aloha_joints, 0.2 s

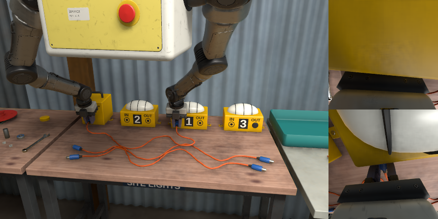R joints 55 -7 -109 33 -111 44 -133, 549 22 44, 21 4 -98, 17 -99 0, 19. L joints 21 46 -48 67 46 -45 29, 471 459 44, 29 5 -96, 17 -99 0, 19. Torso joints 599. Base. Camera -588 -300 589, 88 30 -37, 31 -95 -2
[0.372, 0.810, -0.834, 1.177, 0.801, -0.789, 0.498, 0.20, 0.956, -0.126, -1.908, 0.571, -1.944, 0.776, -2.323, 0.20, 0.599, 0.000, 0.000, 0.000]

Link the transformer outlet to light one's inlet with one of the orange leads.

[0.410, 0.790, -0.830, 1.132, 0.803, -0.777, 0.470, 0.00, 0.948, -0.186, -1.874, 0.426, -1.902, 0.750, -2.435, 0.00, 0.598, 0.000, 0.000, 0.000]
